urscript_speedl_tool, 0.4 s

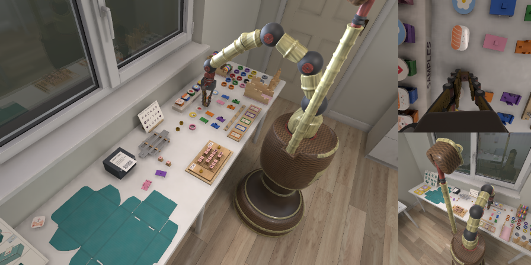R 127 1049 1304, 1 100 0, 92 -1 -38, 17. Base. Camera 1085, 5 72 69, 100 -7 0

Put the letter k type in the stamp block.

speedl(in_tool([-0.008, 0.002, -0.055, 0.00, 0.00, 0.00]), a=5)
rq_move(233)
set_base([0.000, 0.000, 0.000])
